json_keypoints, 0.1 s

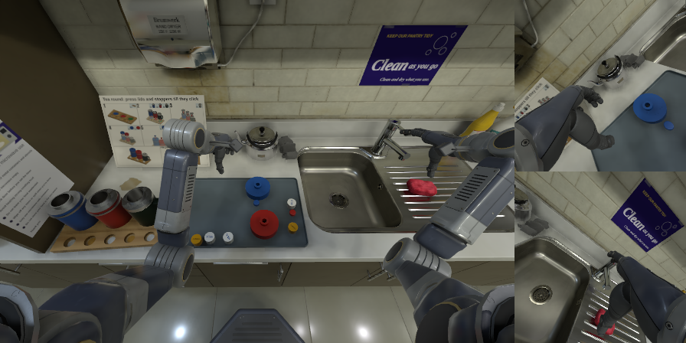R 540 -484 223, 21 0 -98, 98 1 21, 96, tips -12 -11 117, 26 138 102, 4 140 113, -16 134 108, -36 121 88. L 562 104 190, 6 -4 -100, -97 23 -7, 68, tips 15 -5 124, 24 -88 125, 7 -89 125, -10 -40 66, -21 -39 60. Base. Head 0 49. Camera 112 -1 650, 66 0 -75, 0 -100 0
{"right": {"points": [514.7, -484.8, 339.9, 482.9, -485.2, 210.5, 596.4, -483.7, 234.6], "thumb": [-11.8, -11.2, 117.2], "index": [25.6, 138.3, 102.3], "middle": [4.4, 139.6, 113.4], "ring": [-15.7, 133.8, 108.2], "little": [-36.3, 121.0, 88.4]}, "left": {"points": [554.6, 108.8, 309.7, 519.2, 113.9, 187.0, 605.0, 93.9, 193.2], "thumb": [14.9, -5.3, 124.5], "index": [23.7, -88.4, 125.4], "middle": [6.5, -88.8, 125.4], "ring": [-9.8, -39.9, 65.7], "little": [-21.4, -39.4, 59.5]}, "base": [0.0, 0.0, 0.000], "head": [0.000, 0.851]}

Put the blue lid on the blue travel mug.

{"right": {"points": [514.8, -484.8, 340.1, 483.0, -485.3, 210.7, 596.5, -483.8, 234.8], "index": [25.4, 139.1, 101.8], "middle": [3.6, 139.5, 113.6], "ring": [-15.3, 133.1, 108.0], "little": [-36.2, 121.0, 88.5]}, "left": {"points": [563.1, 70.4, 305.0, 528.7, 73.8, 181.9, 614.3, 53.2, 189.1], "thumb": [14.8, -5.5, 124.5], "middle": [6.0, -88.8, 125.3], "ring": [-9.8, -39.9, 65.2], "little": [-20.7, -39.2, 59.2]}, "base": [0.0, -0.1, 0.000]}
